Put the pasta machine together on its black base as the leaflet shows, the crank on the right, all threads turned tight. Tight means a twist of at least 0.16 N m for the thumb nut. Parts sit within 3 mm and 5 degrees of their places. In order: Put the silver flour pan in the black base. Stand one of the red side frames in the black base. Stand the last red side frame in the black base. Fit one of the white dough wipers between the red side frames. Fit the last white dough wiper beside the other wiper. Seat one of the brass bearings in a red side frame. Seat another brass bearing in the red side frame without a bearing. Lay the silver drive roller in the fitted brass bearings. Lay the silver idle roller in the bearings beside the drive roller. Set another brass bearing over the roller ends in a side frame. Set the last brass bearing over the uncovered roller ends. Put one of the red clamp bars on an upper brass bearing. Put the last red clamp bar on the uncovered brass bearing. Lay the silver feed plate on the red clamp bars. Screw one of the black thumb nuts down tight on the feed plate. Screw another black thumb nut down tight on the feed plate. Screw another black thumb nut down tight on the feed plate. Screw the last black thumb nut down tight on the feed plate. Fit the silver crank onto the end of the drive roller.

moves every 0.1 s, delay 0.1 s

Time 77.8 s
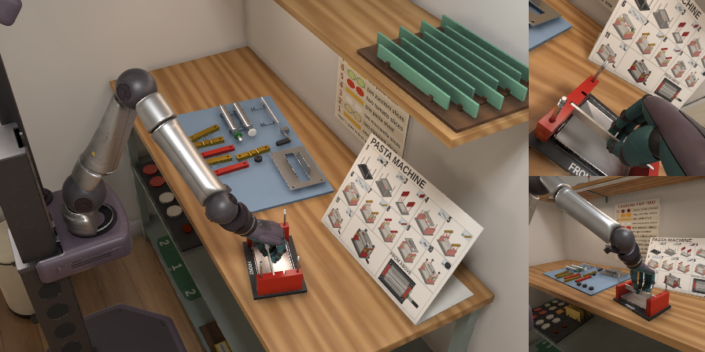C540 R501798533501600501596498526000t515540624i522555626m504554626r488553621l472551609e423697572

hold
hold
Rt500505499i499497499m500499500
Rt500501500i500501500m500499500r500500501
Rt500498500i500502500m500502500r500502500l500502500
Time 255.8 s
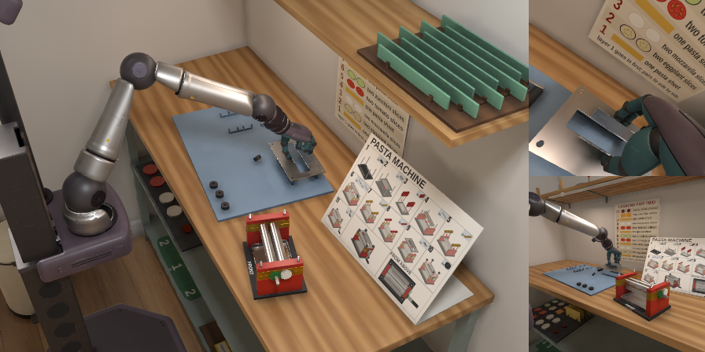C540 R523793629501600500594499533040t515519624i523574625m506574625r490543556l478542551e415709613

R487464441500503500500
R486465436500503500500e486476472
R486468433500503500500
R485472431500503500500
R485476431500503500500
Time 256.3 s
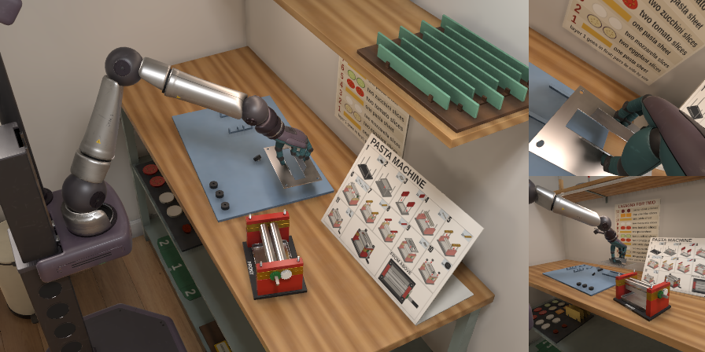C540 R519781606501600501596499529040t515519624i523574625m506574625r490543556l478542551e410700603

R485479429499504501500
R485483429499504501500
R485486428499504500500e496490475
R484491428500504500500e498492476
R484494427500504500500e502495478
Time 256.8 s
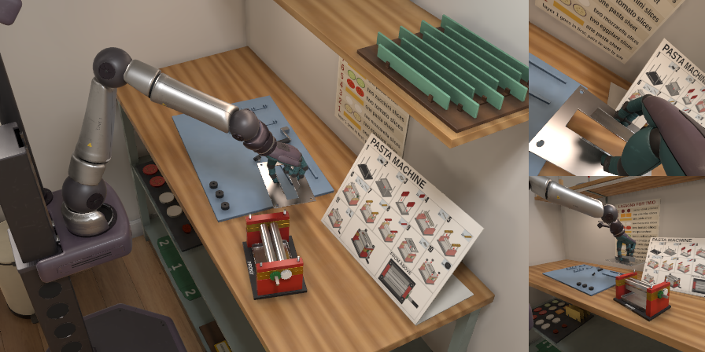C540 R513774577501600500597499524040t515519624i523574625m506574625r490543556l478542551e406694591

R484497427500504500500
R484498427500504500500
R484500429499503500500
R485502433499503500500
R488508447
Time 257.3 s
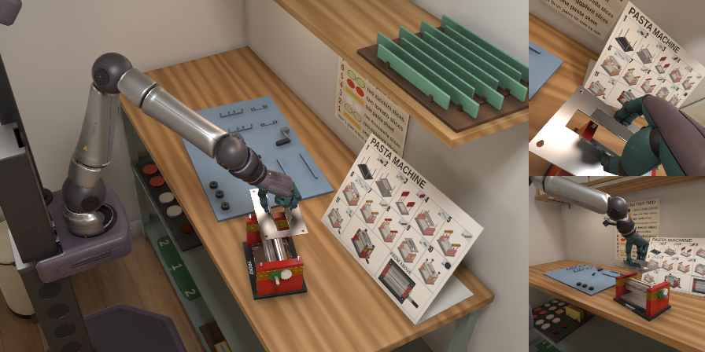C540 R506773544501600499598499519040t515519624i523574625m506574625r490543556l478542551e409692579

R491512463500502500500
R495511480
hold
hold
hold
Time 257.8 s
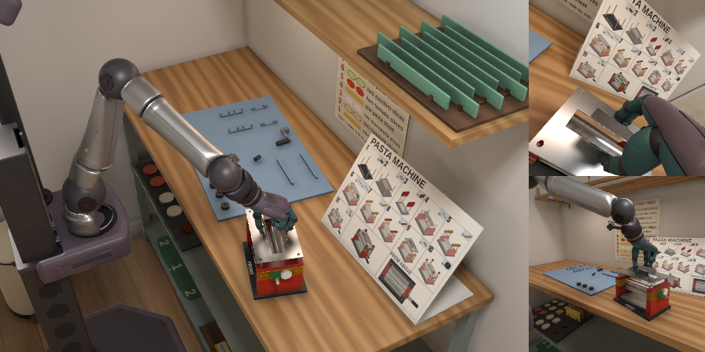C540 R505777534501600500599499517040t515519624i523574625m506574625r490543556l478542551e413693576

hold
hold
hold
R498498501
hold
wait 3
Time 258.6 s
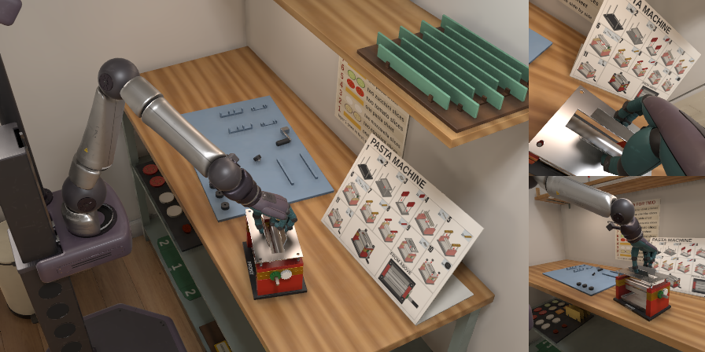C540 R504777535501600499599500517040t515519624i523574625m506574625r490543556l478542551e413693576

R500501501
R500503501
R500506501
R499507500e506503503
R499508499
R500509499
